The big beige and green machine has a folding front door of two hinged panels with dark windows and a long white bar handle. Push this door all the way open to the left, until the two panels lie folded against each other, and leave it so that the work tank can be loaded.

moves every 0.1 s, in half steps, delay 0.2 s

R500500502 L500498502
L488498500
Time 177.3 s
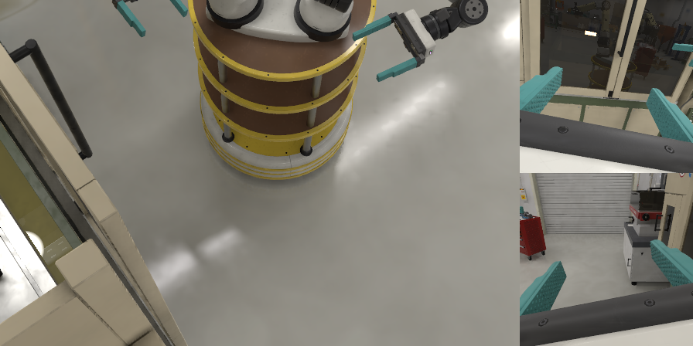C569 R443909497560507420423478440110e469873600 L561909475410507458458502591110e580876576

L471498495
L449496486500500498500
L430494481502502498500
R499498504 L415496476503504495500
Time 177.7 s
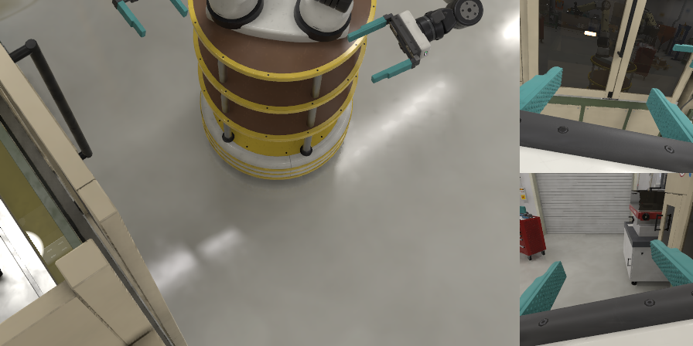C569 R443909497560507420423478440110e469873600 L556909474410507458458502591110e580876577

L404496474503504493500
L398496473503504491500
L396498471505506491500
L396500471504506489500
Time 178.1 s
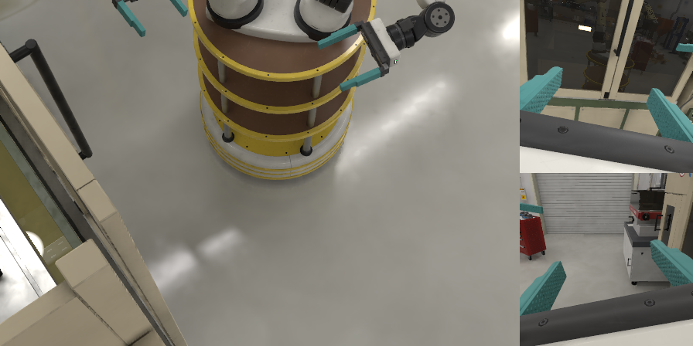C569 R443909498560507420423478440110e469874600 L536908468409512461461502592110e580876577

L396500471504506489500
L396500473506506489500
L396504471506506489500
L396504471504506489500
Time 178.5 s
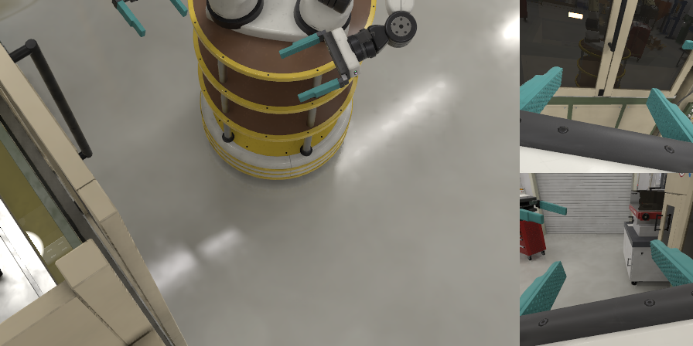C569 R443909498560507420423478440110e469874600 L513908461408521466466501594110e576874571

L396504471503506491500
L396504471503504493500
L398506471503504495500
L398506471
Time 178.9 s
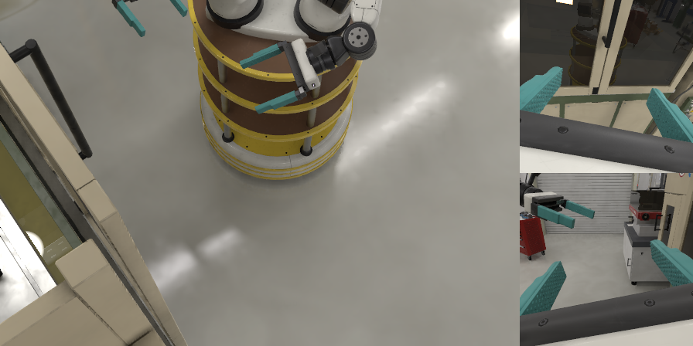C569 R443909498560507420423478440110e469874600 L487909454409530472471500596110e567873557

L397508469
L397508469
L397510469498498500460
L398512471498498500460
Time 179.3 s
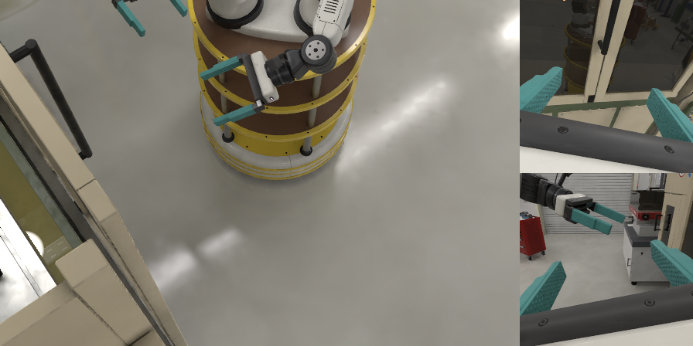C569 R443909498560507420423478440110e469874600 L467911448409531474473500596110e559873548

L398512471500500500460e433516450
L399514468
L397516469498498502476
L400518470498498502500
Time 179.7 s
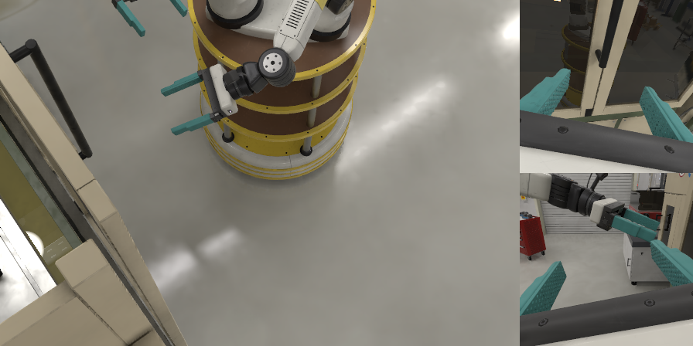C569 R443909498560507420423478440110e469874600 L443914441409532474473500596080e546876537

L402520470
L402522470
L402524470
L408524473
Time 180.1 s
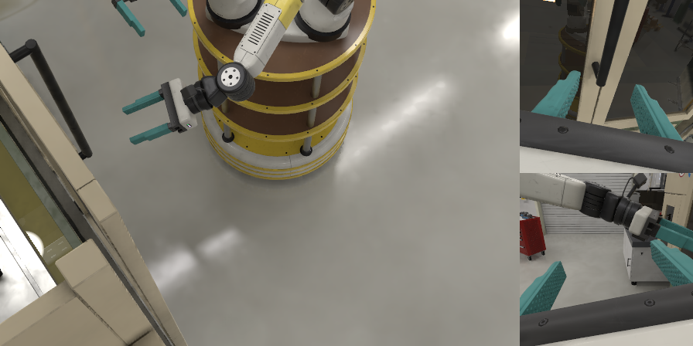C569 R442909498560507420423478440110e469874600 L418919433409531474473500596067e527884524

L417524476
L430520479
L444516481e445544477
L457512487
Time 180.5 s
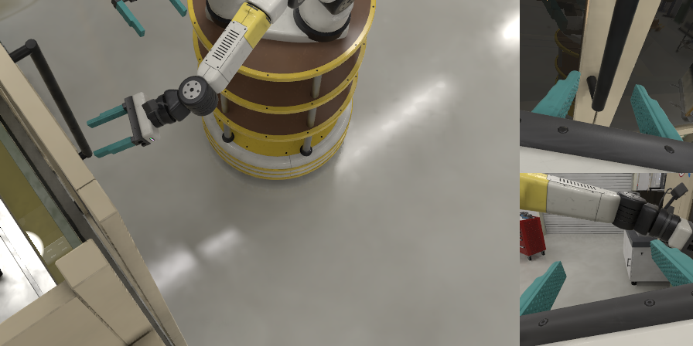C569 R442909498560507420423478440110e469874600 L398925428409531474472500596067e513894516

L466510492
R504498501 L481506493
L489504496
L496500499
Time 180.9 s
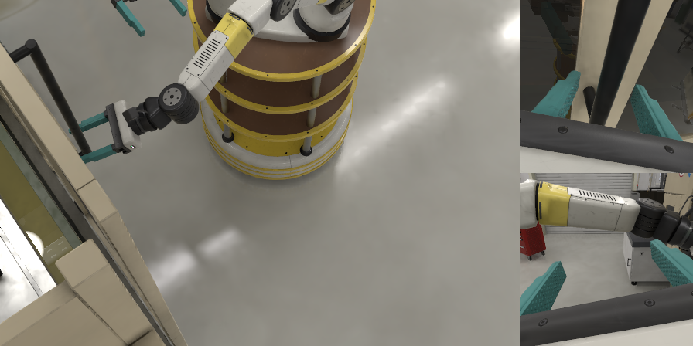C569 R442909498560507420423478440110e469874600 L390928425409531474472500596067e506900514

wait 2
L503498504500500500460
L503498504500500500460
L502496502500500500460
hold
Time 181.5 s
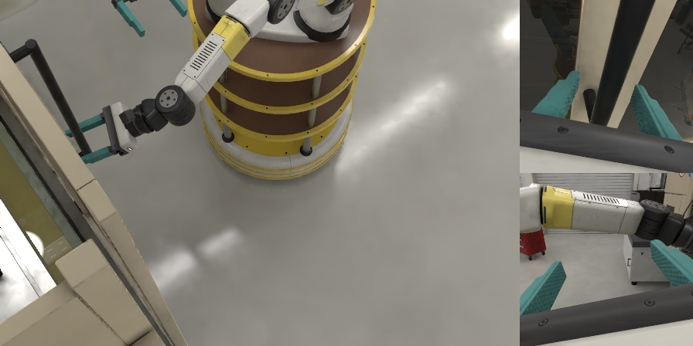C569 R442909498560507420423478440110e469874600 L389928425409531473472500596067e505901513

L503498504500500500460
L503498504500500500479
hold
hold
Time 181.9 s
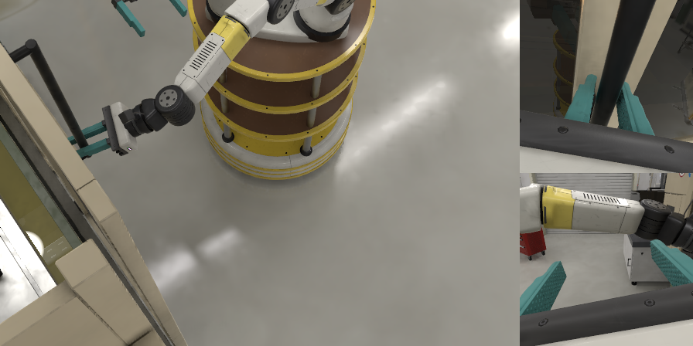C569 R442909497560507420423478440110e469874600 L389928425409531473472500596027e505901513

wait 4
L503498504500500500490
hold
L507498507
L514498510
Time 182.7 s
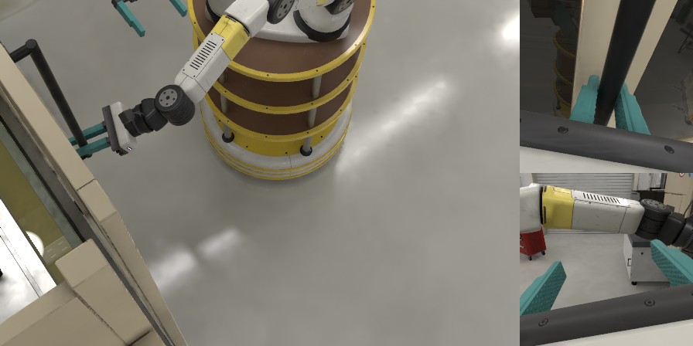C569 R442909497560507420423478440110e469874600 L389928425409531473472500596021e505901513

L525498518
L540498524
L558498531500498500500
L573498536
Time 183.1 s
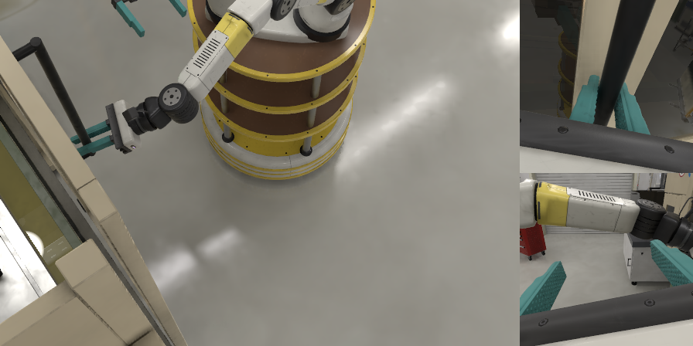C569 R442909497560507420423478440110e469874600 L392928426409531473472500596021e507899514

L588498538500496500500
L598498538500494500500
L606498537
L607498533500494500500
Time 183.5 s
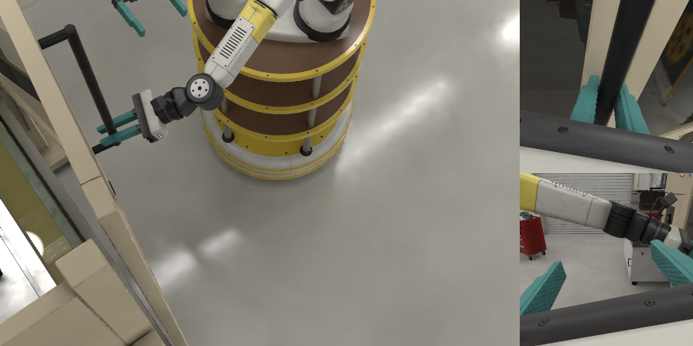C569 R442909498560507420423478440110e469874600 L409928433409531472471500596021e520888521

L610498526500494500500
L609498522500494498500
L608498516
L610498512500498500500
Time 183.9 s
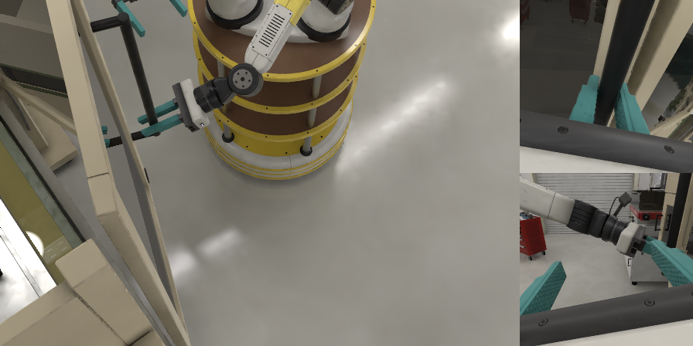C569 R443909498560507420423478440110e469874600 L435928439410531468466500594021e541878532

L612498505500496500500
L611498499500496500500
L610498494500496500500
L612498489500494500500
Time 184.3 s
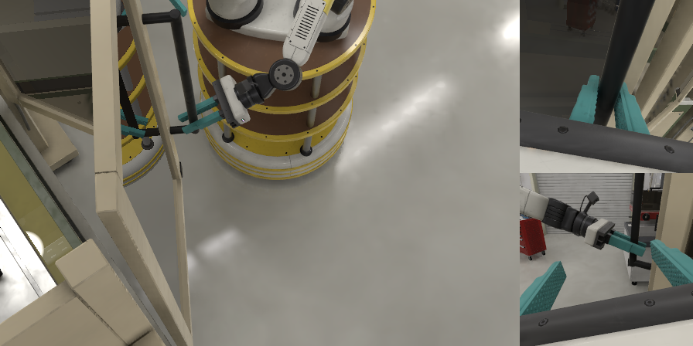C569 R442909497560507420423478440110e469874600 L456928440411531467465500594021e550875537

L612498481500492500500
L612498477
L612498469500494500500e509502494
L611498463500492500500
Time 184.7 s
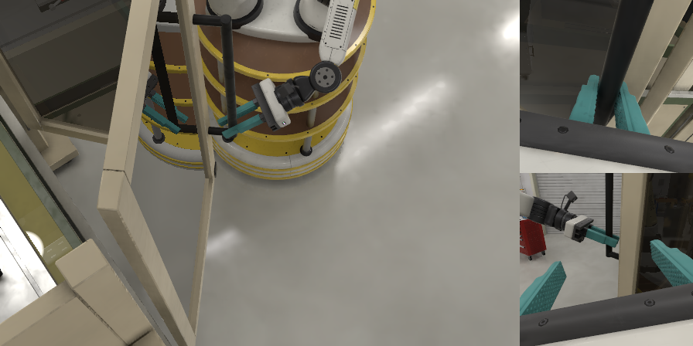C569 R443909498560507420423478440110e469874600 L483928436411531465463500593022e558875541

L604498458500492500500
L602498454500492500500
L601498447
L598498441500494500500
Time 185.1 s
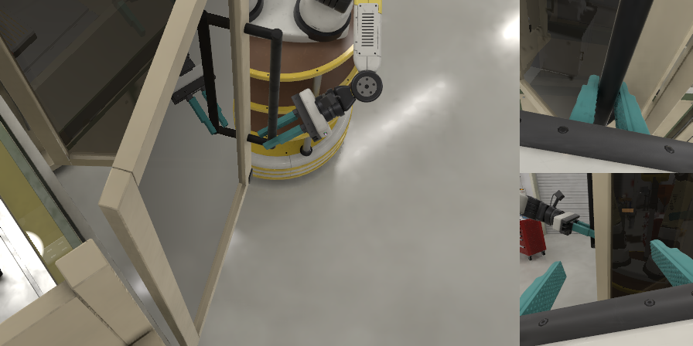C569 R443909498560507420423478440110e469874600 L503928429413530462460500592021e560876538

L595498435
L592498432500492500500
L589498426
L584498423500492500500
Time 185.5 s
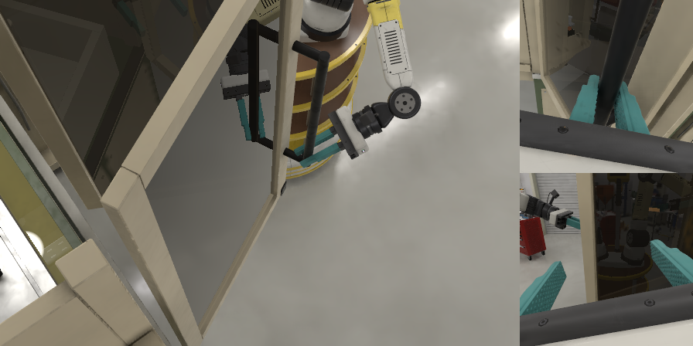C569 R443909498560507420423478440110e469874600 L524928417413531461459500591021e561880527

L573500425
L561500431500494500500
L545500444500496500500
L535500454500494500500
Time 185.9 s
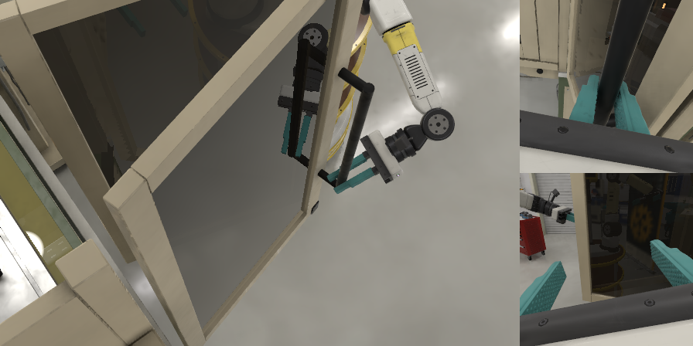C569 R443909497560507420423478440110e469874600 L542928401415531458456500590021e565889511

L524500463
L517500471
L511500480500498500500
L506500487
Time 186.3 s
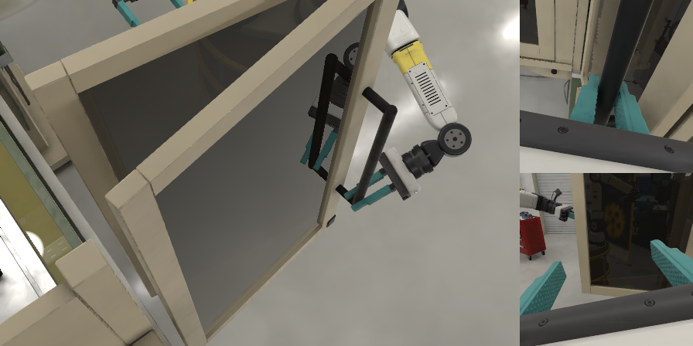C569 R443909498560507420423478440110e469874600 L551928391416531456454500589021e569898501

L501500494
hold
hold
L497500496500498500524
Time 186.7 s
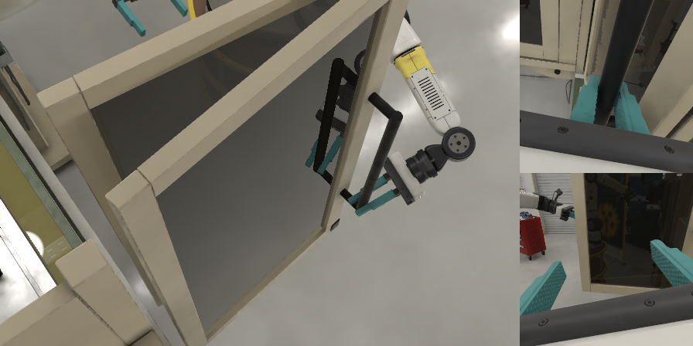C569 R443909498560507420423478440110e469874600 L552928389416531455453500588021e571901498

hold
hold
L498498498500500500500
hold
hold
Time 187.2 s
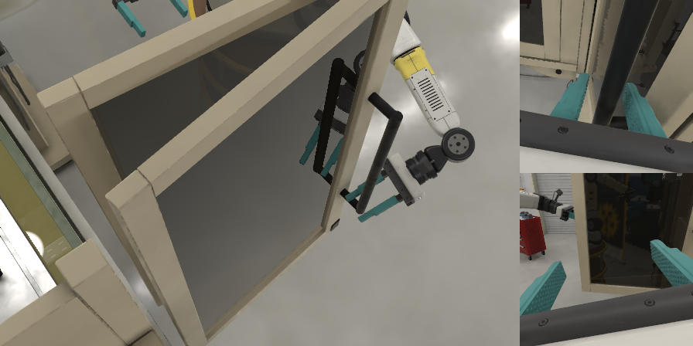C569 R443909497560507420423478440110e469874600 L552928388416531455453500588045e571901498

L501498506
L510498511e497502496
L523498516
L539498526
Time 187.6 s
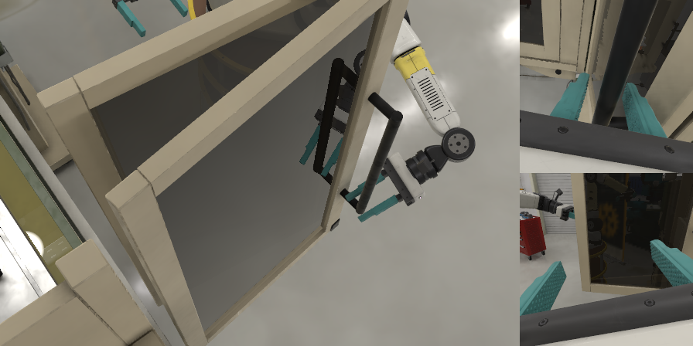C569 R443909497560507420423478440110e469874600 L553928389416531455453500588045e571901498

L555498535500500500540
L569498547500500500540
L574500556500500500540
L577498562500502500540
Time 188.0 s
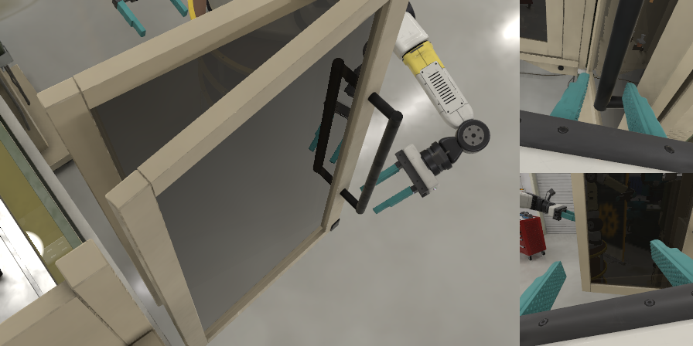C569 R443909498560507420423478440110e469874600 L563928394416531455452500588045e574900500

L572498565500502500540
L559498561500500500533
L544498554
L529500540
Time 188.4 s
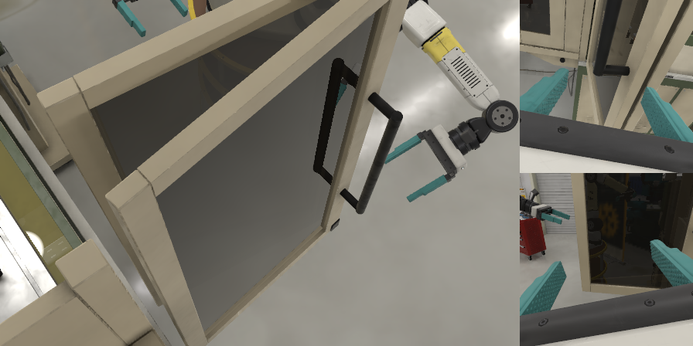C569 R443909497560507420423478440110e469874600 L581928409416531455452500588110e582897507

L517500528
L509500515
hold
hold
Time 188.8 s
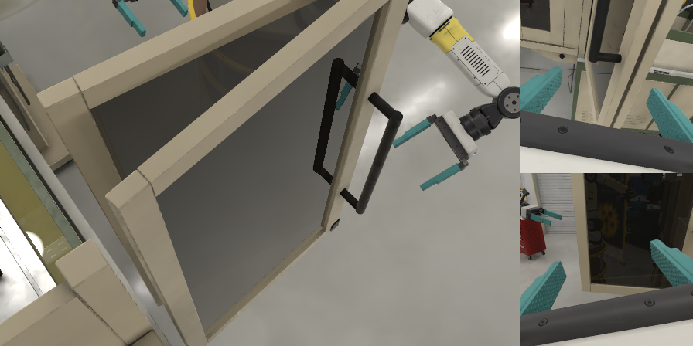C569 R443909497560507420423478440110e469874600 L585928415416531455452500588110e583895510

hold
hold
hold
L497496505
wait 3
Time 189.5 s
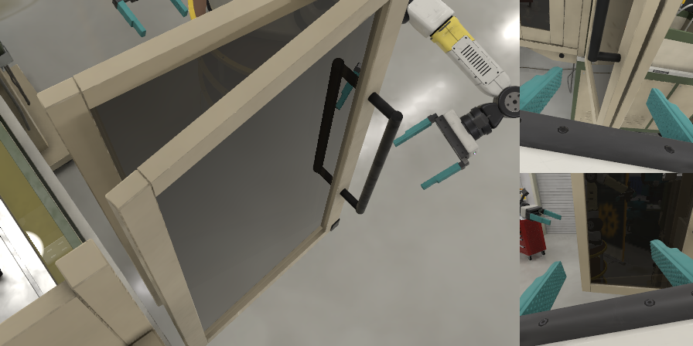C569 R443909497560507420423478440110e469874600 L585928415416531455453500588110e583895510

hold
hold
hold
hold
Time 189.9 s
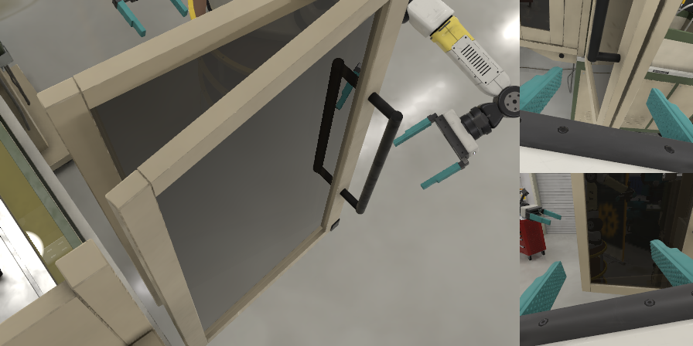C569 R443909497560507420423478440110e469874600 L585928415416531455453500588110e583895510

hold
hold
hold
hold
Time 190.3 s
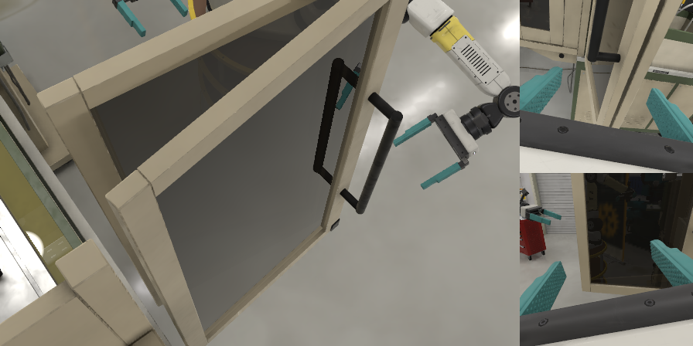C569 R443909497560507420423478440110e469874600 L585928415416531455453500588110e583895510

done
